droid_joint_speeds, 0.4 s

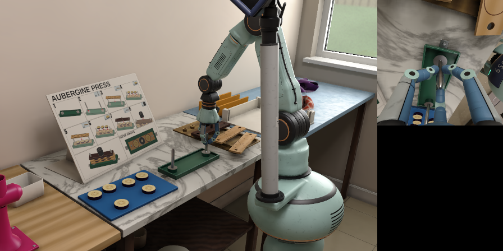R joints 2 9 131 0 33 -166, 335 -15 69, 0 0 -100, -96 29 0, 6, tips 0 -11 146, 10 6 146, -9 6 146. Torso joints 274. Base. Camera -595 1218 721, 60 -72 -36, -75 -65 5

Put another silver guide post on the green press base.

[0.01, 0.02, 0.00, 0.00, -0.02, -0.01, 1.00, 0.000, 0.000, 0.000, 0.000, 0.000, 0.000, 0.000, 0.000, 0.000, 0.000, 0.000, 0.000, 0.000]
